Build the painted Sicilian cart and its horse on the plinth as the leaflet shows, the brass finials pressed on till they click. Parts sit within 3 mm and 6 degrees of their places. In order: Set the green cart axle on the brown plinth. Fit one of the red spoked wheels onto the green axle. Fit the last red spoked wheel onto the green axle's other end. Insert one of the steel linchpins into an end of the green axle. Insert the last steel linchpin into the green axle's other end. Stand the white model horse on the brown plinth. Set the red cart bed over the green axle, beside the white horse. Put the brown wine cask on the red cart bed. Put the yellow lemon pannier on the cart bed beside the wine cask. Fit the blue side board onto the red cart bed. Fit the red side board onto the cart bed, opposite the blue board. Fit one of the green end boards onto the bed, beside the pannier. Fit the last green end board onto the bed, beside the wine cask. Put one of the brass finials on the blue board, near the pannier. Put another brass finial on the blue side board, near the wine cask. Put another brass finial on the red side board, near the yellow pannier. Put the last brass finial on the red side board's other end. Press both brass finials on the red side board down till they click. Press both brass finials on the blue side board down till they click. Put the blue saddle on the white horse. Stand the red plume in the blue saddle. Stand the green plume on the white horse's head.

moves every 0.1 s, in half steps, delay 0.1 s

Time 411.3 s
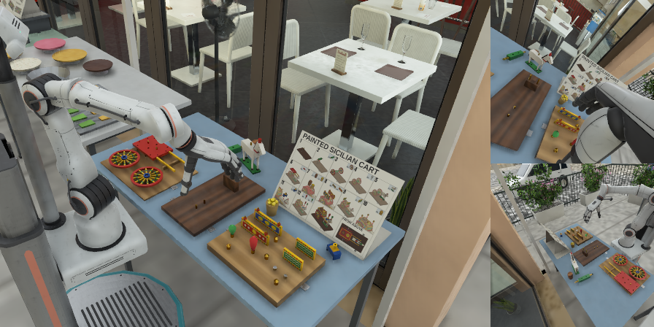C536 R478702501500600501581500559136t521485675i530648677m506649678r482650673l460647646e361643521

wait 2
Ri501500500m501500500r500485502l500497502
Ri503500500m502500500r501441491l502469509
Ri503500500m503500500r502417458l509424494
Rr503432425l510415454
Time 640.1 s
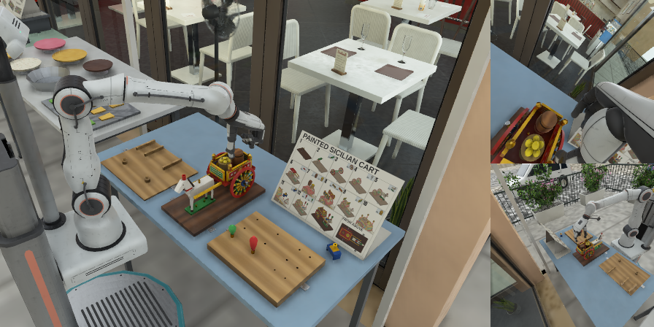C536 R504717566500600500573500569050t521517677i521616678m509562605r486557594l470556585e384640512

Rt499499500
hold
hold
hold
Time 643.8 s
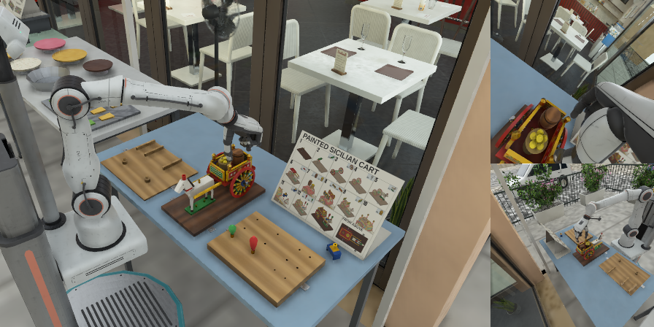C536 R502718565500600501571499571047t524518677i523613678m509562605r486557594l470556585e383640512

Rt498499499
hold
R494500504
R468496531
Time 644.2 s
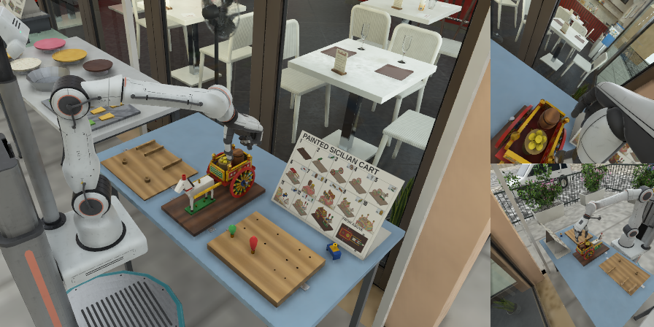C536 R502717565500600501571499571050t521517676i522616678m509562605r486557594l470556585e383640512

R441492560
R428496572501502498500
R431504569
R458506540
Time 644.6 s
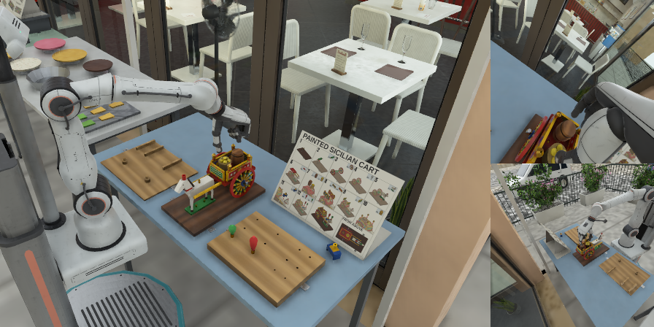C536 R490717578500600501572499570051t521517676i522616678m509562605r486557594l470556585e377640509

hold
hold
R501500498
hold
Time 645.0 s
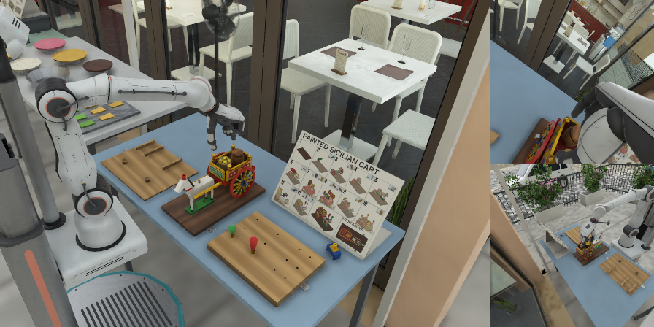C536 R487717581500600501571499570051t521517676i522616678m509562605r486557594l470556585e374640508

R499508497
R499516497
R501520498
R501520498
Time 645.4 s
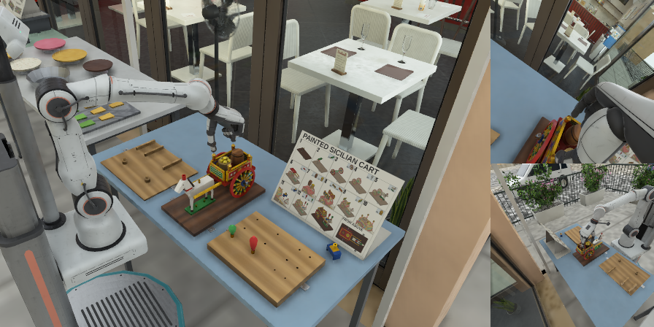C536 R487720581500600502571499570051t521517676i522616678m509562605r486557594l470556585e374640508

R498520499
R496516499
R496516501i500501500
R496522501
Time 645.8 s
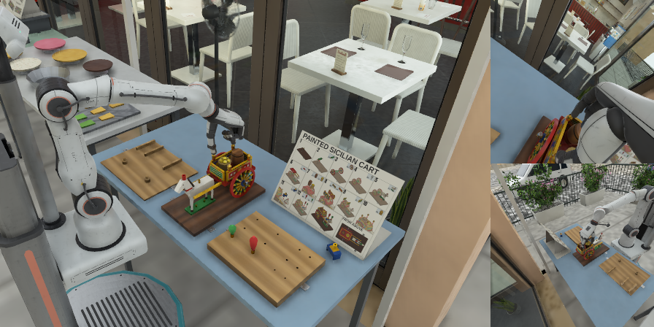C536 R486722581500600502571498570051t521517676i521616678m509562605r486557594l470556585e375640508

R496530501t501500501
R494538500t502500501
R494544500
R494552498t503501501
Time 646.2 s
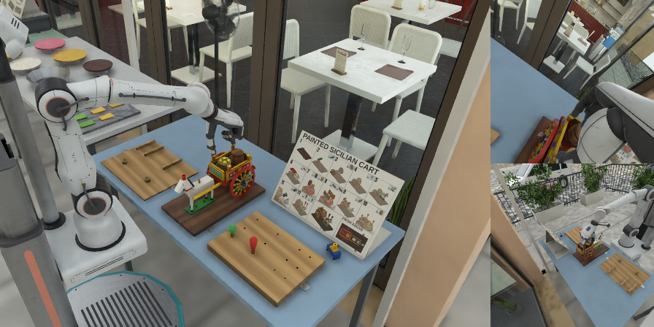C536 R486723581501600502571498570053t520515676i521617678m509562605r486557594l470556585e375640508

R494556498
R494560498t504501501
R494562500t504501501i501499500
hold
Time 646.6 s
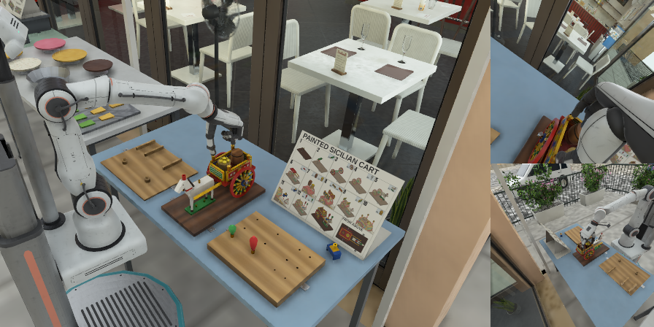C536 R486723581502600502572498570052t520515676i521617678m509562605r486557594l470556585e375640508

Ri501499501
R494560500t505502501i501498501
R494552498t505502502
R496542499
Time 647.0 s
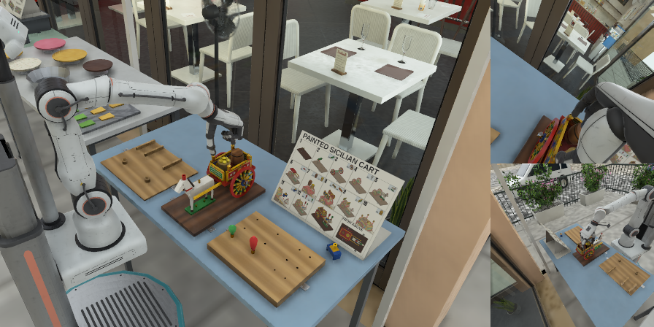C536 R486723581501600501572498570052t520516676i521617677m509562605r486557594l470556585e375640508

R498528499i501498501
R500514500i500498501
R503500499i500498501
R503486499t503501500i500498501
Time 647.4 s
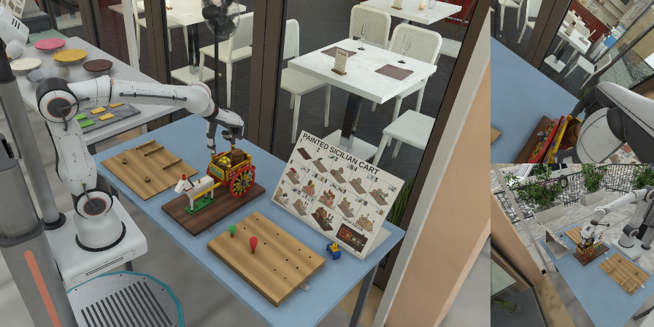C536 R486722581500600501571499570051t523517678i522617678m509562605r486557594l470556585e375641508

R501476498
R501472498t499500499i500500499
R501482498500500500500t497499499i500501499
Rt497499499
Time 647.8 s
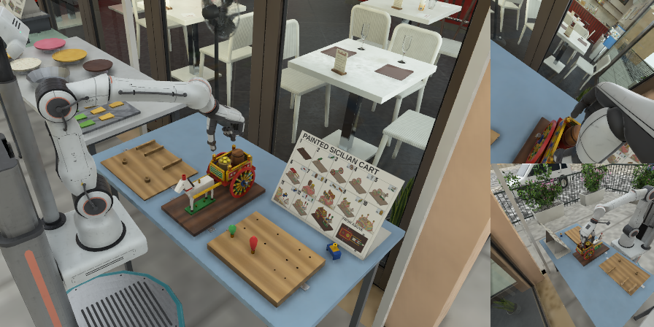C536 R487718581500600502571499570049t524517677i522615678m509562605r486557594l470556585e374641508

R500500500
hold
hold
hold
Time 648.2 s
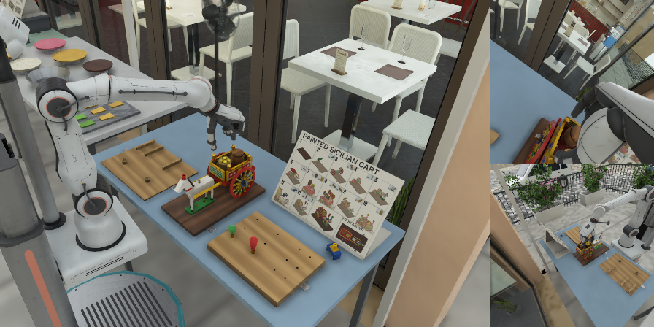C536 R487717581500600501571499570051t522517677i522616678m509562605r486557594l470556585e375640508

hold
hold
hold
hold
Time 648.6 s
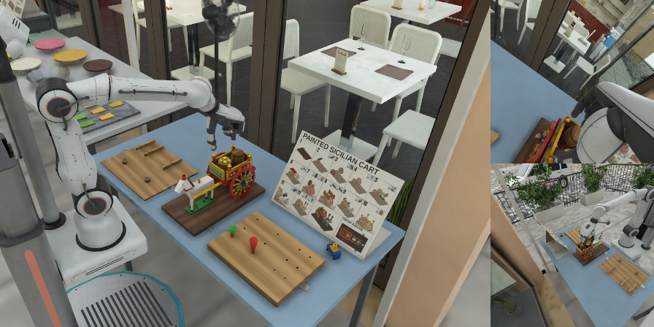C536 R487717581500600501571499570051t522517677i522616678m509562605r486557594l470556585e375640508

hold
hold
hold
hold
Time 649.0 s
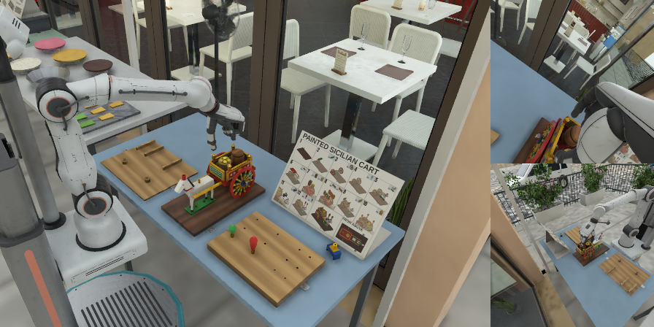C536 R487718581500600501571499570051t522517677i522616678m509562605r486557594l470556585e375640508

hold
R499490497
R499482497
R500484500
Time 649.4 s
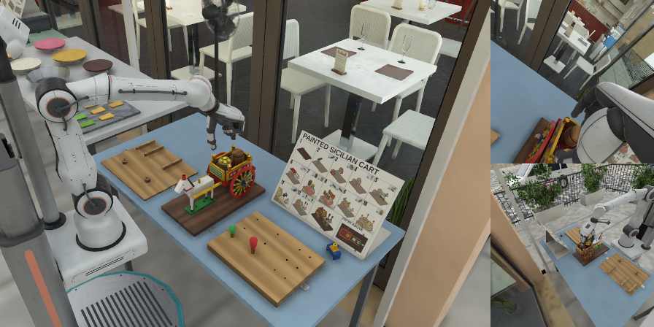C536 R487716581500600501571499570051t522517677i522616678m509562605r486557594l470556585e374640508

R500494500
hold
hold
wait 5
B500497501
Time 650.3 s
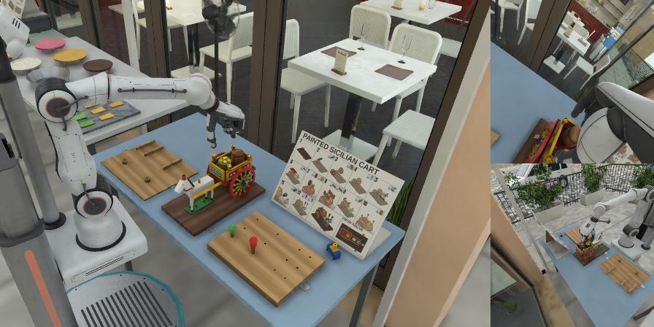C536 R487715581500600501571499570051t522517677i522616678m509562605r486557594l470556585e374640508

B499489503
B498477507
B496465511
B496454514
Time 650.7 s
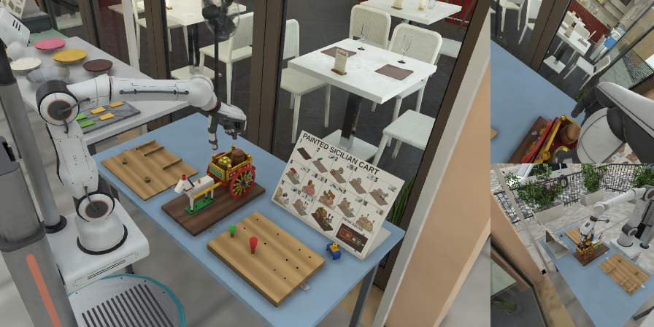C536 R489715577500600501570499571051t522517677i522616678m509562605r486557594l470556585e377640504

B495447516
B495441519
B495437520
B495436519
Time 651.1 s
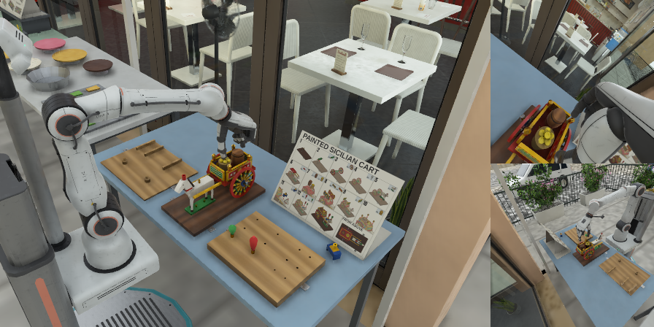C536 R498715563500600501566499575051t522517677i522616678m509562605r486557594l470556585e388640485

B495437519
B495441519
B495448516
B496456514
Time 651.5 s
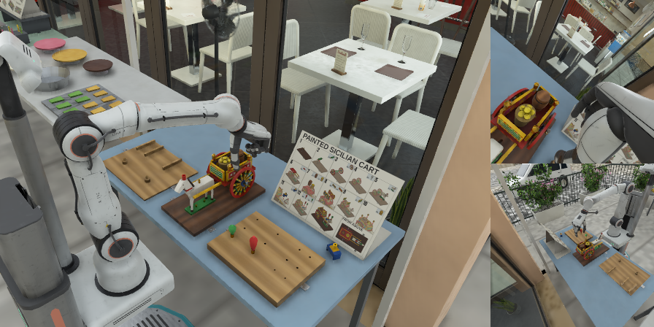C536 R508715547500600502562499578051t522517677i522616678m509562605r486557594l470556585e404640463

B497466511
B498478507
B499490503
hold
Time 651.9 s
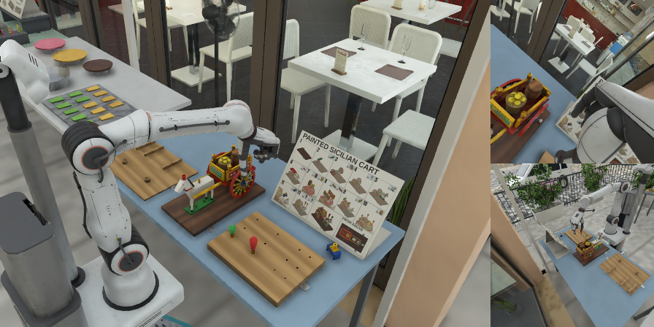C536 R514715540499600502560499580051t522517677i522616678m509562605r486557594l470556585e413640451

hold
hold
hold
hold
Rt499497501i499504501
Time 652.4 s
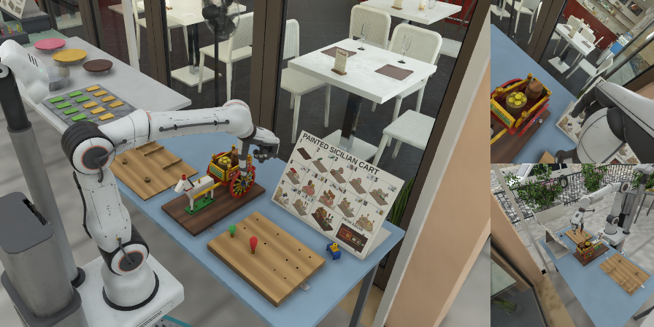C536 R514715540500600501560499580051t522517677i522616678m509562605r486557594l470556585e414640450

Rt499489501i499514501
Rt500478500i500522500
Rt500474499i500520499
Rt500480497i501517497
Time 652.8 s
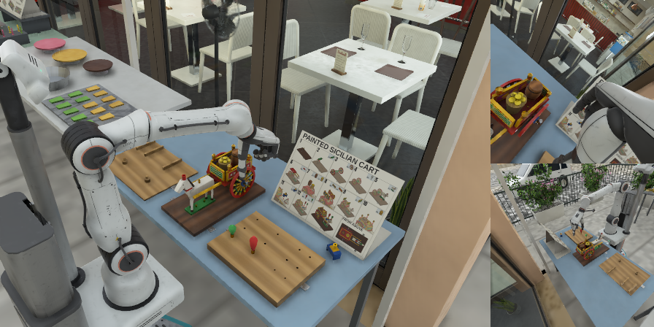C536 R514715540500600501560499580077t521500677i521635679m509562605r486557594l470556585e414640450

Rt500489498
hold
hold
Ri500501500
hold
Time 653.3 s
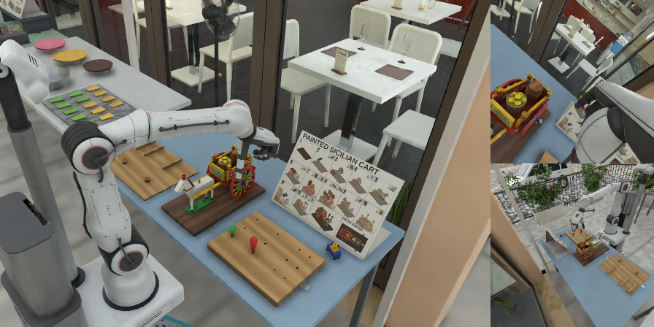C536 R514715540500600501560499580099t521484675i522648676m509562605r486557594l470556585e414640450

hold
hold
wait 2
R518498487500494500500t500509502i500497501
R539500473500486500500t500514502i500492502
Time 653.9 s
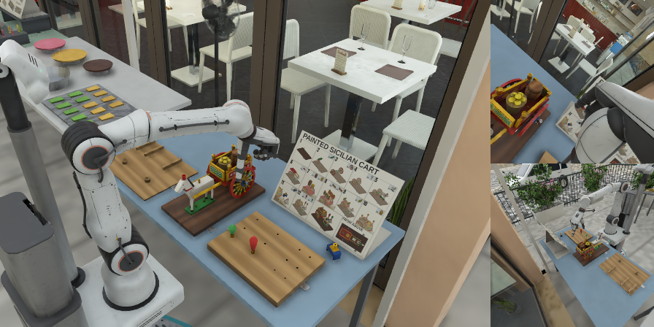C536 R514715540500600501559499581099t521484675i522649676m509562605r486557594l470556585e414640450

R557502460500480500500t500516501i500489501
R567504454500476500500t500511500i500489501
R572508450499474502500t500510500i500489500
R572514450499474502500t500512500i500488500
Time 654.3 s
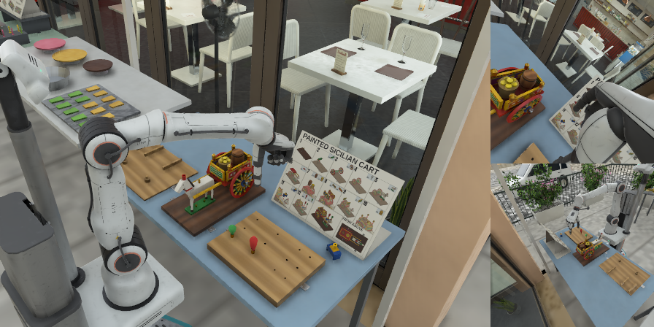C536 R527715531500600501546499589074t522503677i522635678m509562605r486557594l470556585e421640455

R572522450500472500500t500513500i500489500
R569526451498470499500t500511500i500489500
R568528453498470499500t500509500i500488500
R568528453500472500500t500508500i500489500
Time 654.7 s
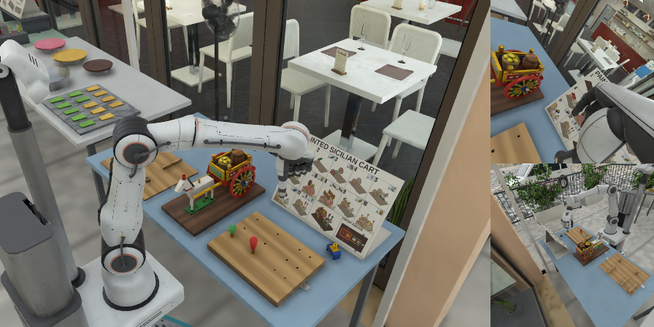C536 R542720521499600501525499597051t522517677i522619678m509562605r486557594l470556585e438642460

R568528453500472500500t500500499i500498500
R567528454498472499500t500506499i500494499m500500497r500501498l501500498
R565530455497472501500t500502500i500497500m499500500r500500501l501500500
R564534457497472501500t500503500i500495500m499500500r500500499
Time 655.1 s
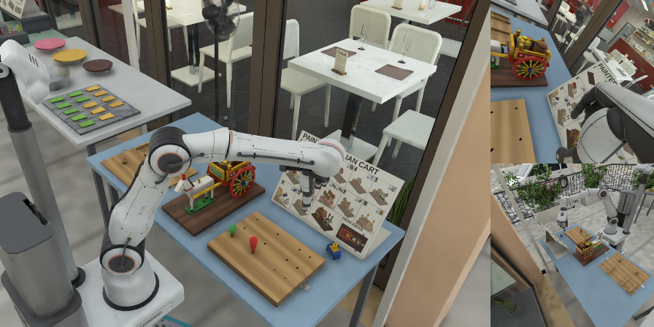C536 R558727511499600501503499600041t522524676i522610678m509562604r486557593l470556584e458649461

R561542458498474499500t500499500i499500500m500500502r500500501l500500501
R557550460498476499500
R552556462498478499500
R548562465500480500500
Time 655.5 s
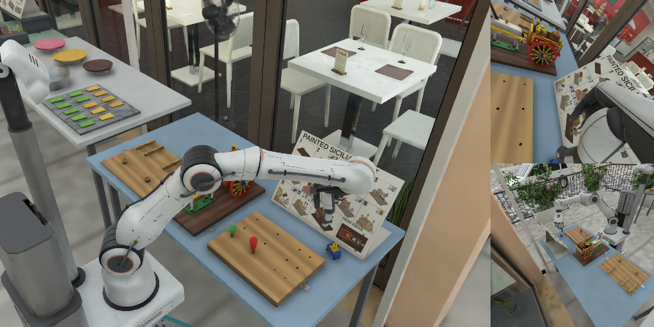C536 R571736502499600500483499598040t522524676i521609678m509561605r486557594l470555585e478662460

R545564467500482500500
R541564470498484499500
R533554477498486499500
R526542482498490499500
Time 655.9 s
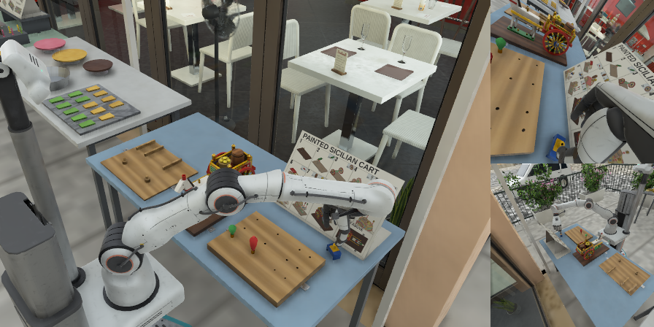C536 R581751495499600501469499595040t522524676i521609678m509561606r486557594l470555585e493678459

R515522490
hold
hold
hold
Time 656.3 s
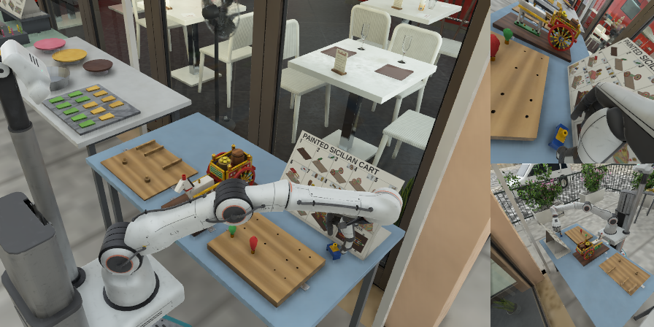C536 R584755493499600500466500594040t522524676i521609678m509561606r486557594l470556585e498686458

hold
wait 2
R497496501500498500500
hold
hold
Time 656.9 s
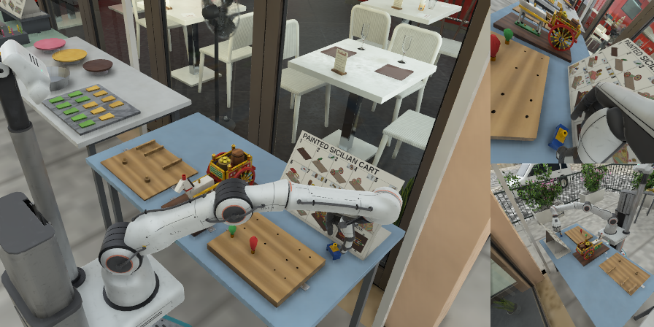C536 R584755493499600500466500594040t522524676i521609678m509561606r486557594l470556585e498686458

R497498501
hold
R496510500
R495534497500502500500
R495548497
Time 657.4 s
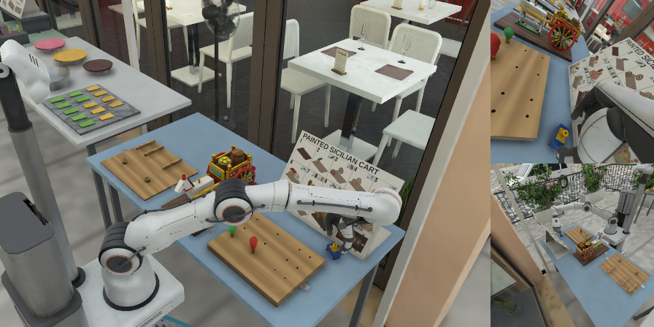C536 R584757493499600500466500594040t522524676i521609678m509561606r486557594l470556585e498686458

R497546496
R496530498
hold
R497498501
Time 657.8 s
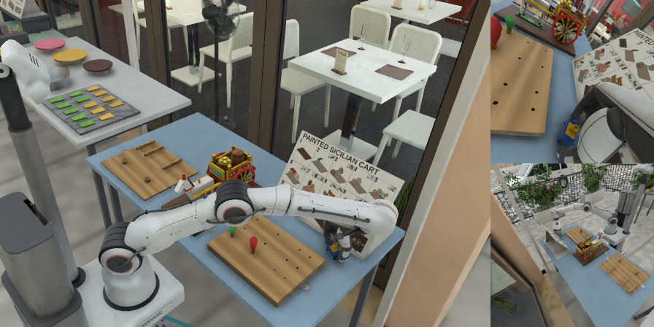C536 R583766493498600500466500594040t522524676i521609678m509561606r486557594l470556585e498687458

hold
Rt499503500i500498500
Rt499505500i500495500
Rt500505500
Rt500505500i500496500
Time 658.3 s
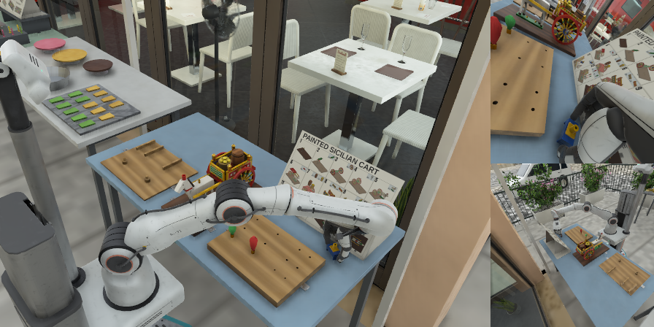C536 R584766493499600500466500594035t521527676i521606678m509561606r486557594l470556585e498686458

Ri500496500
Rt500504500i500496500
Ri500496500
Rt501503500i500496500
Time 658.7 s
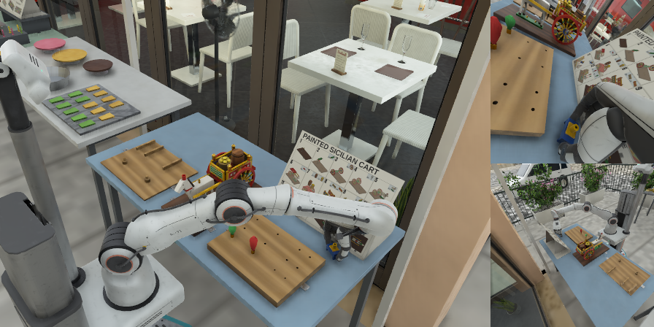C536 R584766493499600500466500594029t521532676i521602678m509561605r486557594l470556585e498686458

Rt501498500i500499500
Rt501506499i501493499m500500498r500500499l500500499
Rt501515497i502485497m500500495r500500496l501500496
Rt501522495i502479495
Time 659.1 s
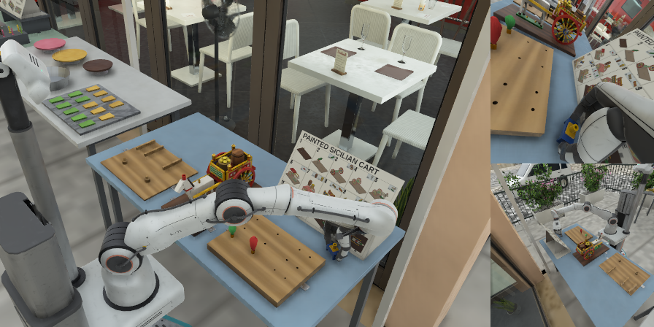C536 R584766493499600500466500594027t522532676i522600678m509561604r486557593l470556584e498686458

R498496499i502480495m500500495r500500496l501501496
R498482499t501522496i502479495m500500495r500500496l501501496
R497466501t502521496r500501496
R497456501m500500496r500501496l500501497
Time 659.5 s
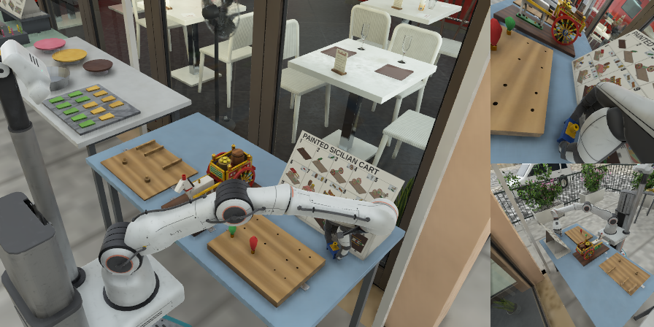C536 R584764493499600500466500594025t521534676i521599678m509562597r486557587l470557578e498686458

R497460501t502521495m500500496r500501496l500501497
R497476501
R498490499m500501496r500501496l500501497
hold
